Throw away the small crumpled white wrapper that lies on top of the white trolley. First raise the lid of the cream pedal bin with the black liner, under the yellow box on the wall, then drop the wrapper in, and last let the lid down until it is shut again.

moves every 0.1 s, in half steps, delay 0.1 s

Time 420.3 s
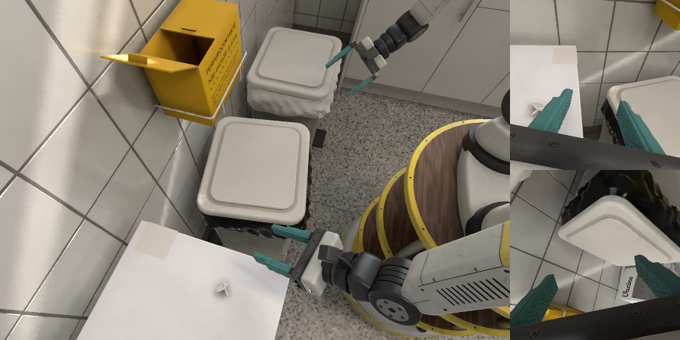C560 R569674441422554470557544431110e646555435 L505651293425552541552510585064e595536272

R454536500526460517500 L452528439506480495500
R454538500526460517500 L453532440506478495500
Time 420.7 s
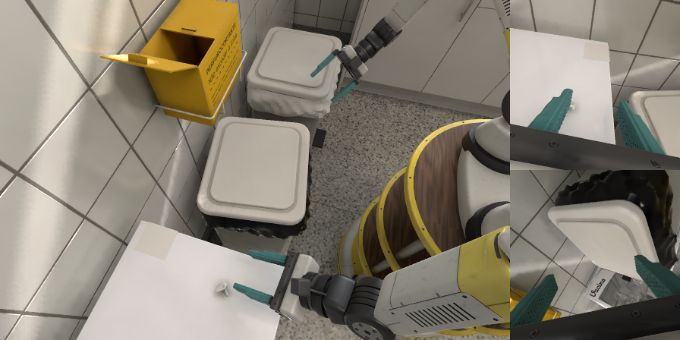C560 R559683441426551456567564463110e638568443 L493658279422554531539504592064e586542270

R458540498528460516500 L469528461503484495500
R456542496526460517500 L478522472503488498500
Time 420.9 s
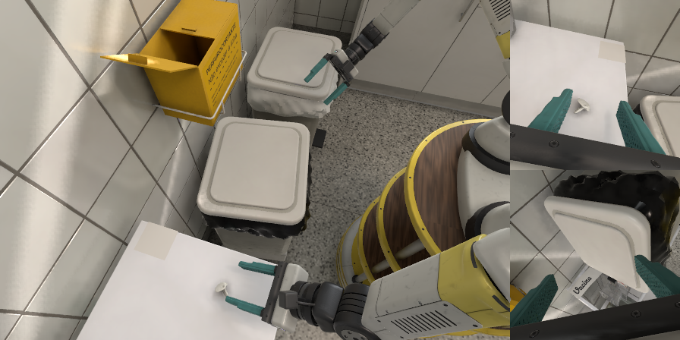C560 R554688441431551450567572481110e634574445 L489661274421555526532501595064e583545269

R456544496526460517500 L488514481502492499500
R458544498528460519500
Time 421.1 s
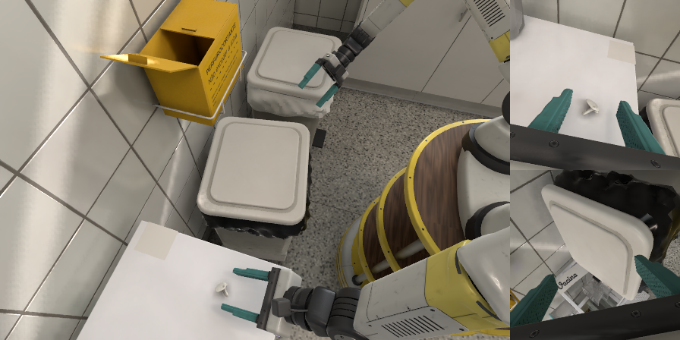C560 R549693441436552444564577499110e629581446 L486664272421556524529500596064e580547269

R458546495528460519500
R459550494528462516500
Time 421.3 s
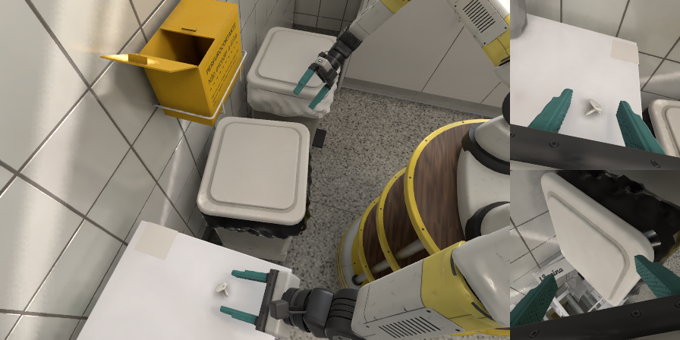C560 R544698441441554440556581517110e624588447 L486664271420556523528500596064e579548268

R461550492525464516500
R464550493521468514500
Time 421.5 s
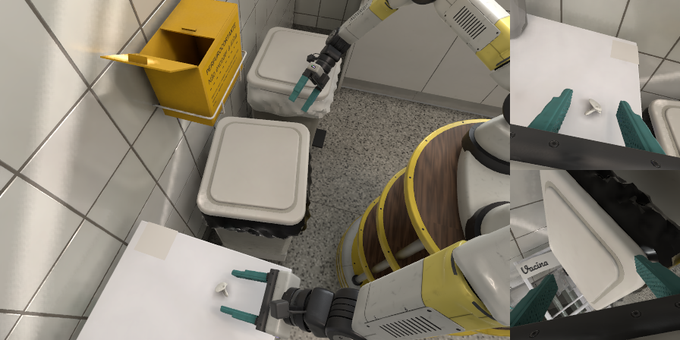C560 R539704440447557437547581534110e619595446 L486664271420556523528500596064e579548269

R468544492516478510500
R473536491511488507500
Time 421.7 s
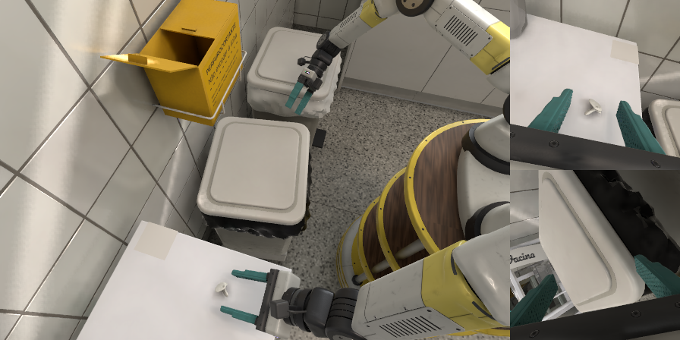C560 R535709439452559435539581544110e614602445 L486664271420556523528500596064e579548269

R483524495
hold
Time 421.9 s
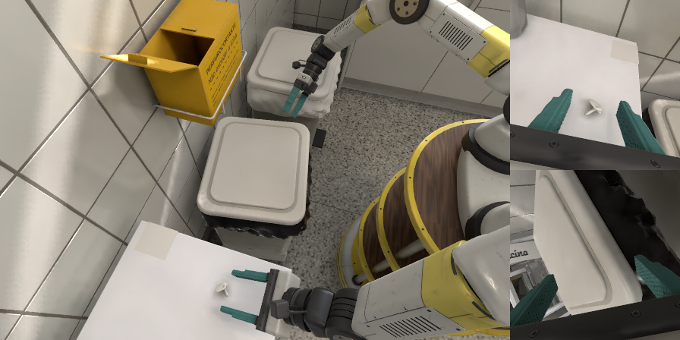C560 R532713438453560435535580548110e611607444 L486664271420556523528500596064e579548269

R500498500500500500500
hold
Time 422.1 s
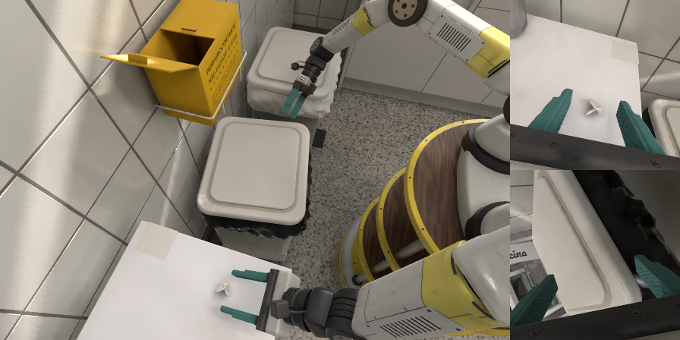C560 R532714438453560435535580548110e610608444 L486664271420556523528500596064e579548269

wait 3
L502498499
R503496500
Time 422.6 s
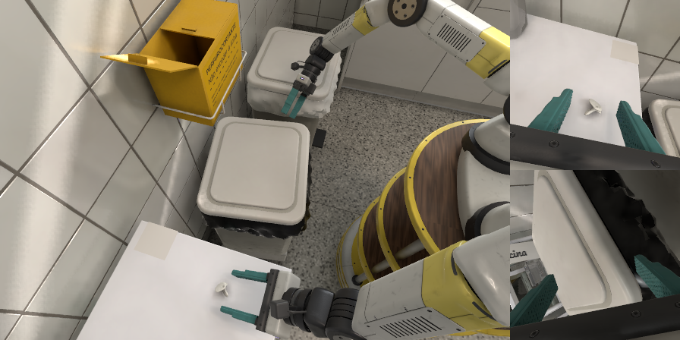C560 R532714438453560435535580548110e610608444 L486664271420556523528500596064e579548269

hold
hold
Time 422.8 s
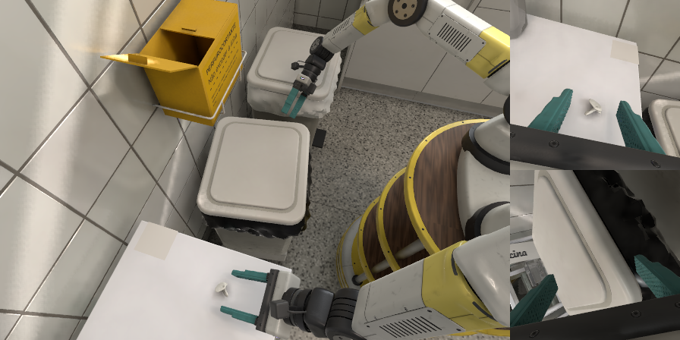C560 R532713438453560435535580548110e610608444 L486664271420556523528500596064e579548269

R502502496 L500500500
R499520483 L494510502
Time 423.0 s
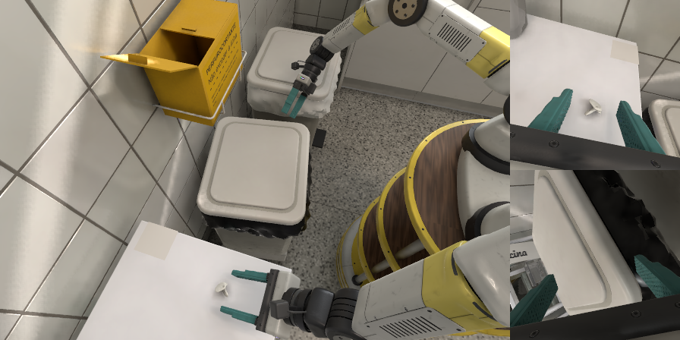C560 R532714438453560435535580548110e610608444 L486664271420556523528500596064e579548269

R498538471503500500500 L487522505
R497534470 L477532510
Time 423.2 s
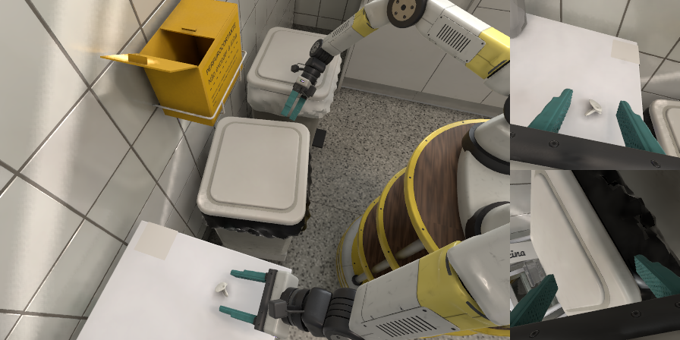C560 R531717436453560435535580548110e610609444 L485666272420556523528500596064e578548269

R499520476 L475536510
R501506482 L479532509
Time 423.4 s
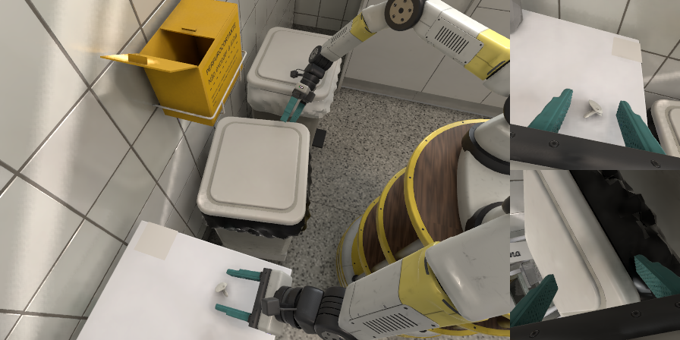C560 R531720433453561436535580549110e609611443 L482670273421556523528500596064e575552269

R499496486500502500500 L484524505500498500460
R494492492499504498500 L490518503500498500460
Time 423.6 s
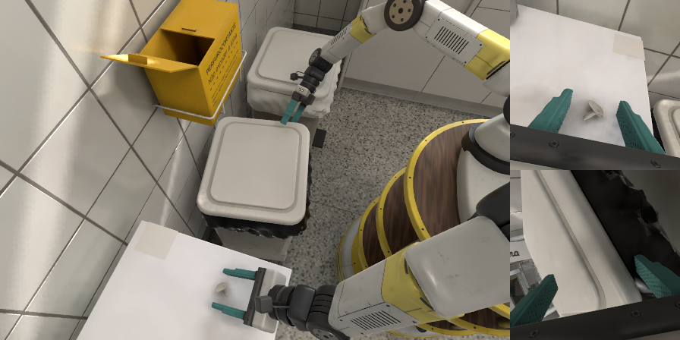C560 R531721431453561436536580549110e609611443 L480673274421556523528500596064e571555270

R491490495495504497500 L491514502500500500460
R488482494493506495500
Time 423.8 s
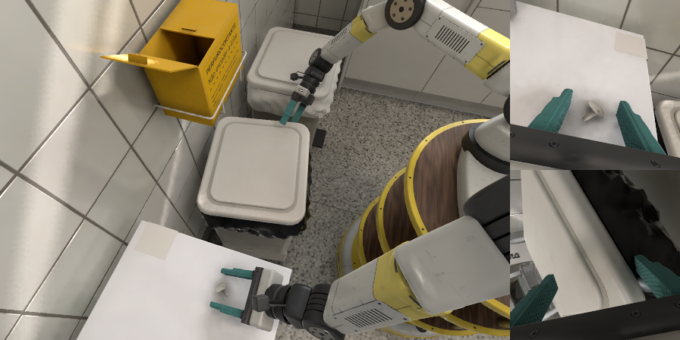C560 R530720431452561437537579548110e609610443 L478675274420556522527500596064e570557271

R485476491492510493500
R480466488491514492500 L503498498500500500460
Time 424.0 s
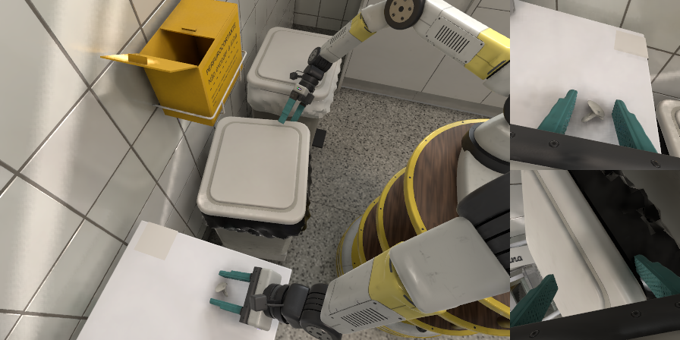C560 R529719431452561437541579545110e608609442 L478676275421556523528500596041e569558271

R475458487487518490500 L502498499500500500478
R469444489483522488500
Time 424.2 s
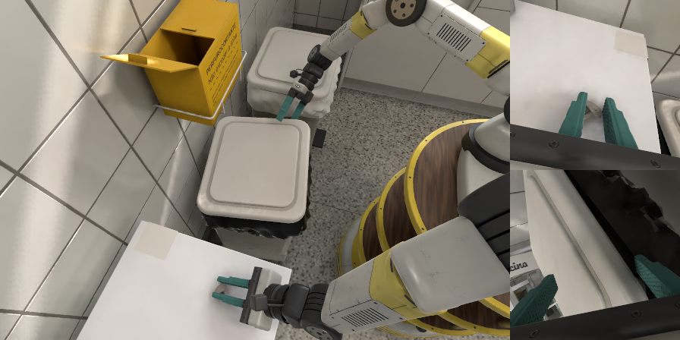C560 R528715431451562438547578541110e608607442 L478676275421556523528500596024e569558271

R465434492480524488500
R466428499483522488500
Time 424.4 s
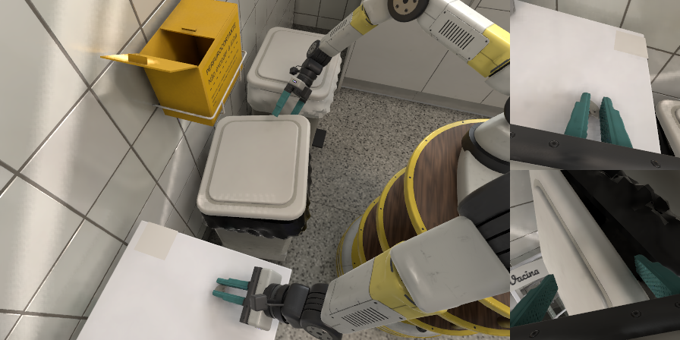C560 R524710431449561439554578532110e607603441 L478676275421556523527500596008e569558271

R465426504481522489486 L502496499
R468432507481522489500 L502484499
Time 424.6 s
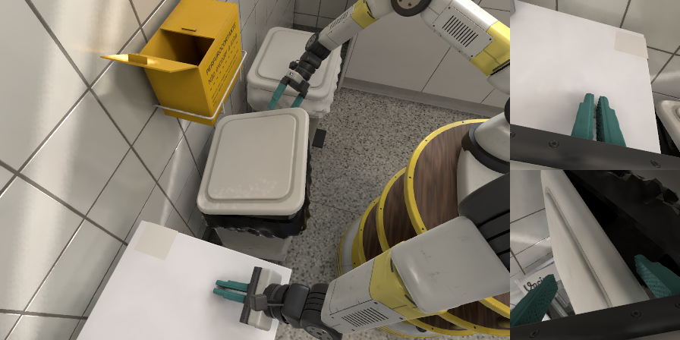C560 R521702432447560440561576523110e607598439 L478676275421556523527500596007e569558271

R470436511484522490474 L503468500
R467436510487520493500 L509456505500502500500
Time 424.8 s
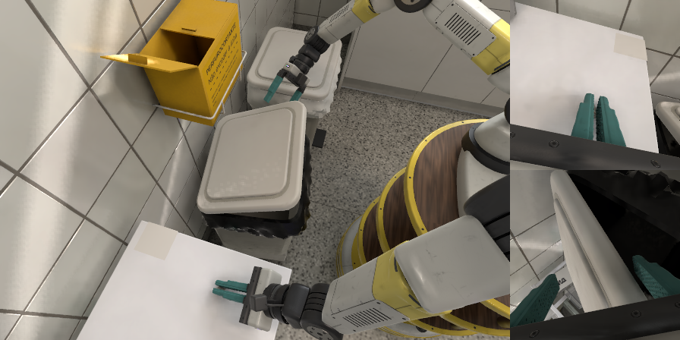C560 R518695434445559441566574513094e607594438 L478673275421556523527500596007e570557271

R463442508487520493487 L515450513500504500500
R461444512488520491500e485486481 L525460526500508500500
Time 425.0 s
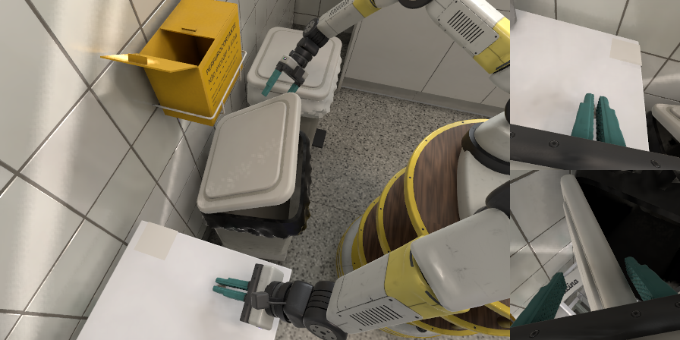C560 R515689436443558442569573505074e607591437 L479668275421556523528500596007e573553271

R460448511488518491487 L534476537500512500500
R460452511489518493500 L533486535500512500500
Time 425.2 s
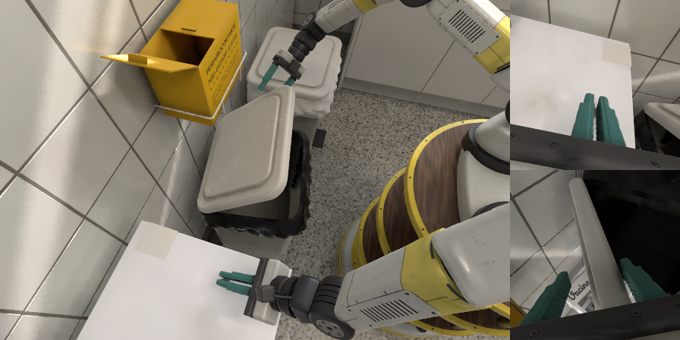C560 R510683437441557443571570496062e606589435 L482664279422556526532500595007e577549271

R461456512489518493500 L528490529499510498500
R457456513488518494500 L518494516
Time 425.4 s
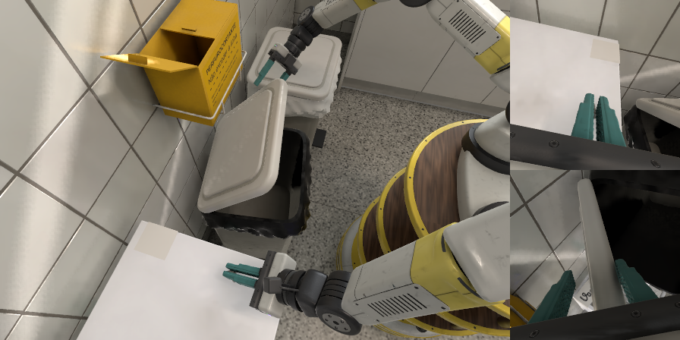C560 R506678438439557445573568488059e605587433 L485663283423557529536501593007e579547272

R454458513488516494500
R460466511492512496500
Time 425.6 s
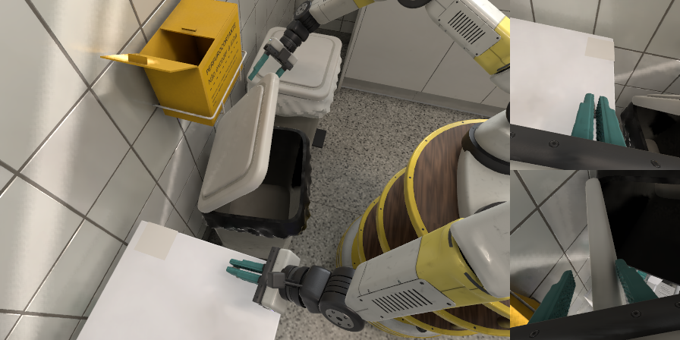C560 R501674440437555446574565480059e603587432 L487663284424557530537501593007e580546272

R472476507495510497500
R487488503
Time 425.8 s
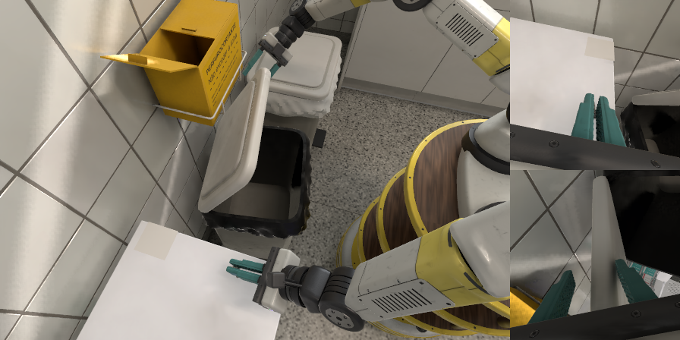C560 R496670441435555447574563475059e602588431 L487663284424557530537501593007e580546272

hold
hold
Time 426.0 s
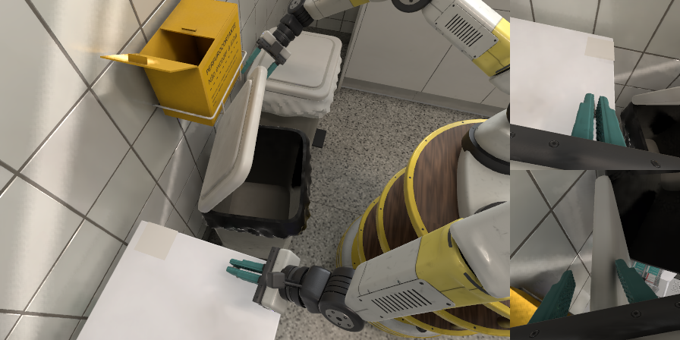C560 R495670441435555448574562474059e601589430 L487663284424557530537501593007e580546272

hold
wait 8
L509502521500502500500
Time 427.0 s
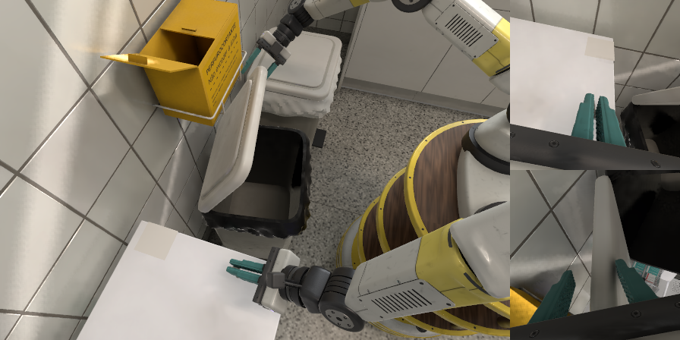C560 R495670441435555448574562474059e601589430 L487663284424557530537501593007e580546272

L517506548500504500500
L525512571500506497500
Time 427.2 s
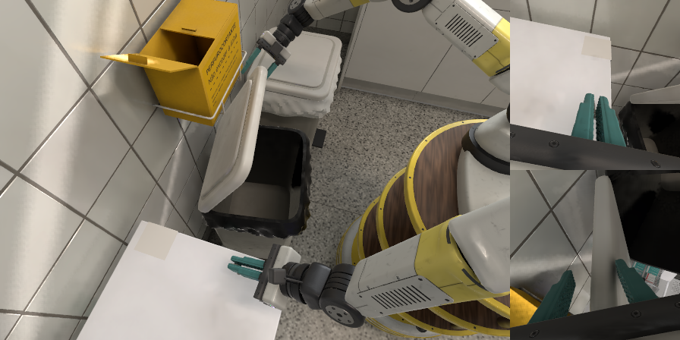C560 R495670441435555448574562474059e601589430 L488663287424557531538501593007e580546273

L528518587499510496500
L530526596498512497500
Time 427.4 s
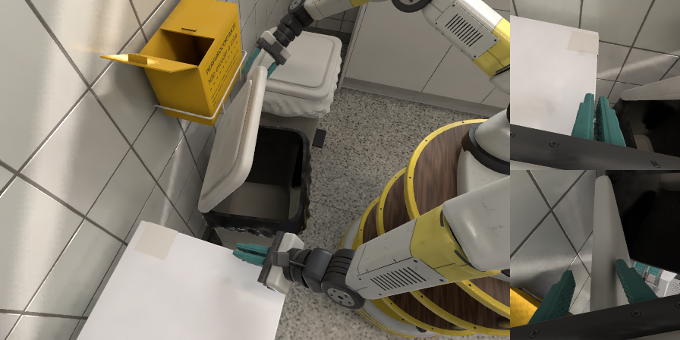C560 R495670441435555448574562474059e601589430 L491665296426558533541500591007e579546276

L528532597499510498500
L525542597499512498500
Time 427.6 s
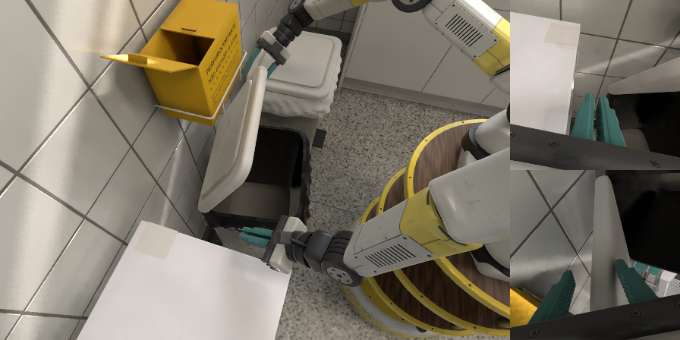C560 R495670441435555448574562474059e601589430 L494668307428559536545501589007e578546281

L523550594499514498500
L519556589499514498500e458544543
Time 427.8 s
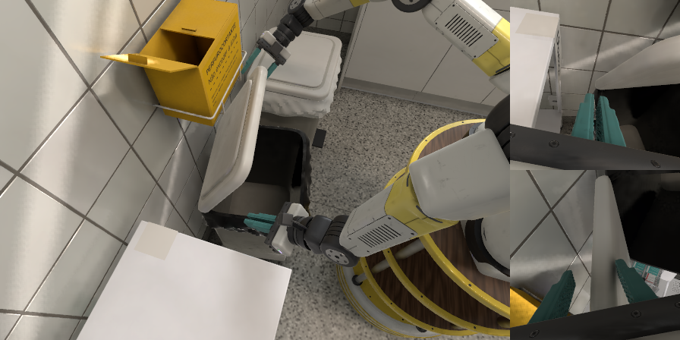C560 R495670441435555448574562474059e601588430 L496674318430560539549501587007e575549287

L517562586499514498500
L513568581500514497500
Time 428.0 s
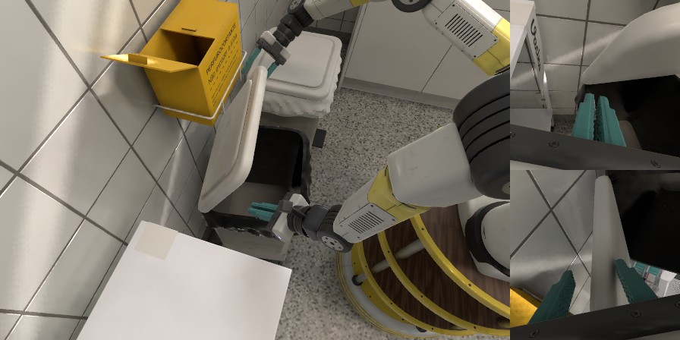C560 R495670441435555448574562474059e601588430 L498680328433561542553501584007e570553292

L510570578500516497500
L510574574499516498500
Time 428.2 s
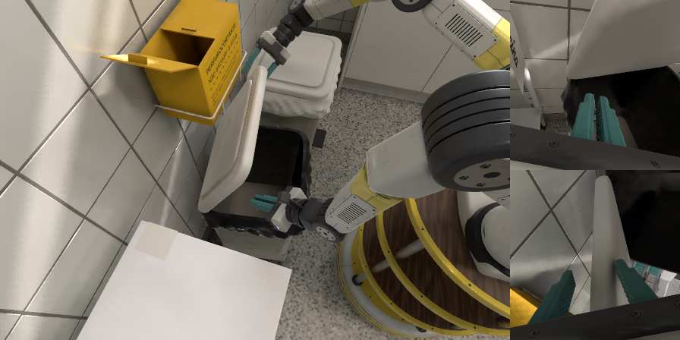C560 R495670441435555448574562474059e601588430 L500688337436562546558500581007e565559297

L510576574500516500500
L507576573500518500500
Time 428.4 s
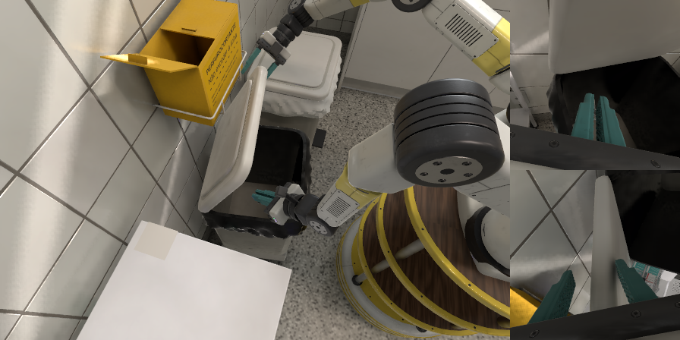C560 R495670441435555448574562474059e601588430 L500697346439562549563500577007e561567303

L505578572500518500500
L505578572500518500500
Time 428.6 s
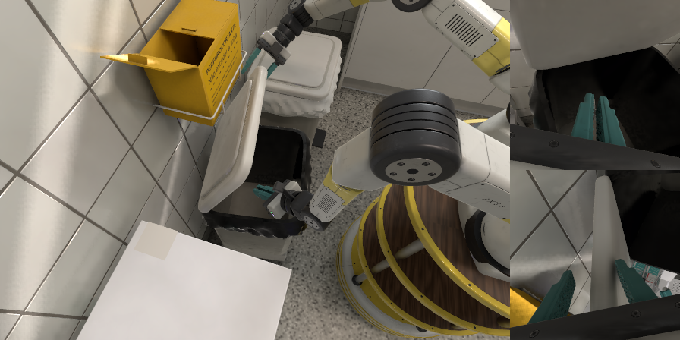C560 R495670441435555448574562474059e601588430 L501706354443562554569500573007e557575307

L505576572500518500500
L505572572501518502500
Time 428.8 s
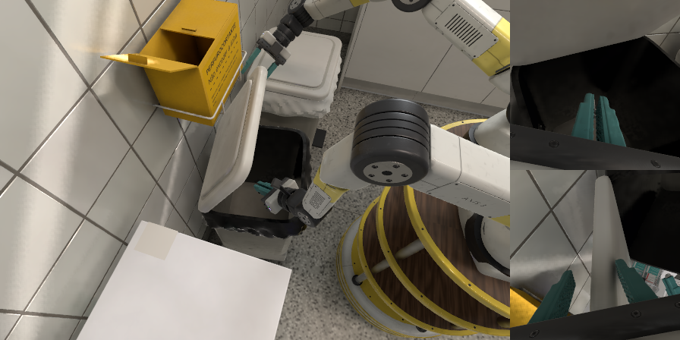C560 R495670441435555448574562474059e601588430 L501715362447562557573500568007e554584312

L507566568503518500500
R500498497 L506552556502514499500
